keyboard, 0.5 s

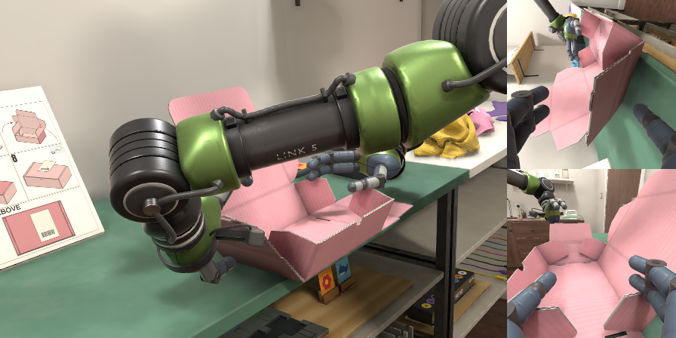R 125 280 961, -79 5 -61, -61 -11 79, 82, tips 0 -49 146, 12 50 147, -12 50 147. L -43 257 703, 33 25 91, -17 96 -20, 94, tips 0 56 146, 12 -55 147, -12 -55 147. Base. Camera 1189, -1 26 97, 100 6 0

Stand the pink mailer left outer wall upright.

L> d19 r4 w47 i5 q2 l4 z6 thumb 0 3 0 index 0 -3 0 middle 0 -3 0
